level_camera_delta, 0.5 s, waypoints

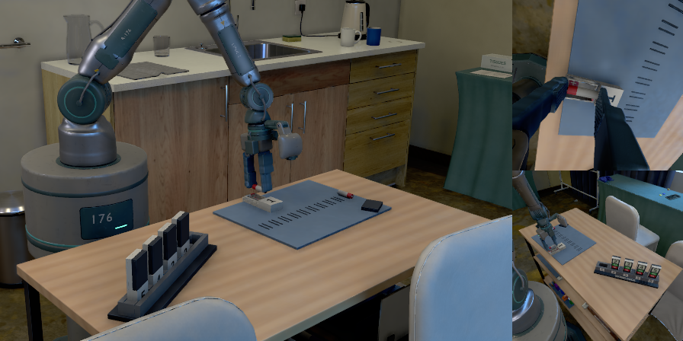R 41 638 1755, 12 98 -13, 67 -18 -72, 48. Base. Camera 697, 1 32 95, 100 -2 0

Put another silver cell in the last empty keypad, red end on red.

R499504500500500500497 B500500500
